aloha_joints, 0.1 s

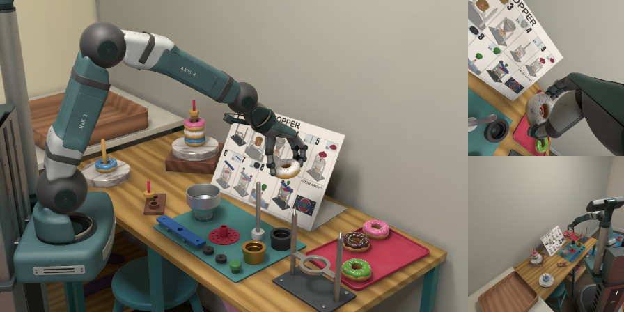R joints -19 15 108 17 -18, 591 192 231, 13 -16 -98, 83 55 2, 65, tips 15 6 124, 20 86 125, 4 87 125. Torso joints 595. Base. Camera 383 -1345 971, 4 91 -42, 100 -5 -1
[-0.329, 0.256, 1.889, 0.297, -0.320, 0.68, 0.015, 0.006, 0.124, 0.020, 0.086, 0.125, 0.004, 0.087, 0.125, 0.595, 0.000, 0.000, 0.000]

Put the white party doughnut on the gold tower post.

[-0.421, 0.163, 2.022, 0.203, -0.297, 0.66, 0.015, 0.008, 0.124, 0.022, 0.086, 0.125, 0.004, 0.086, 0.125, 0.595, 0.000, 0.000, 0.000]
